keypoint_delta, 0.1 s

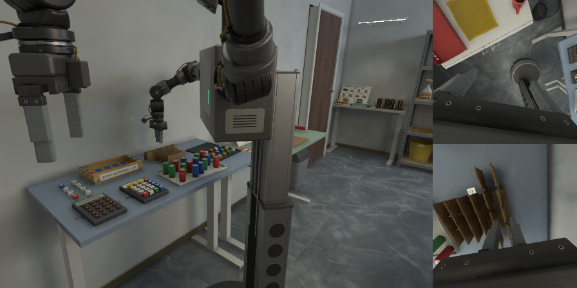R -336 442 1494, 0 100 0, -75 0 66, 22. L -227 111 375, 0 100 0, -18 0 98, 110. Base. Camera 545, 0 30 96, 100 -1 0

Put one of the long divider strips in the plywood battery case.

R500504500500500500500500500 L500500500 B500500500
